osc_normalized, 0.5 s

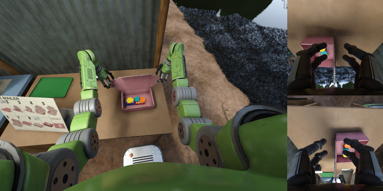R 625 -211 187, -1 29 -96, -100 1 2, 44, tips 18 -30 147, 18 30 146, -18 30 146, -18 -30 146. L 628 172 186, -2 -29 -96, 100 0 -2, 44, tips 18 30 147, 18 -30 146, -18 -30 147, -18 30 146. Base. Camera 103 -10 812, 52 -7 -85, -14 -99 0

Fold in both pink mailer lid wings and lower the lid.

[-0.008, -0.004, 0.010, 0.000, 0.000, 0.000, 0.31, 0.000, 0.000, 0.000, 0.000, 0.000, 0.000, 0.000, 0.000, 0.000, 0.000, 0.000, 0.000, -0.003, 0.006, 0.007, 0.000, 0.000, 0.000, 0.31, 0.000, 0.000, 0.000, 0.000, 0.000, 0.000, 0.000, 0.000, 0.000, 0.000, 0.000, 0.000, 0.000, 0.000, 0.000]
